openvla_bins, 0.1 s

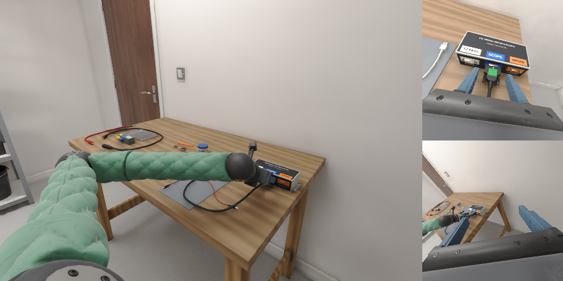R 485 36 290, 1 -10 99, 99 14 1, 110. L 198 138 775, 55 28 79, 76 23 -61, 60. Camera 1278, 0 -93 -36

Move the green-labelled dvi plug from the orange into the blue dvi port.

128 128 128 128 128 128 255 122 116 116 128 128 128 139
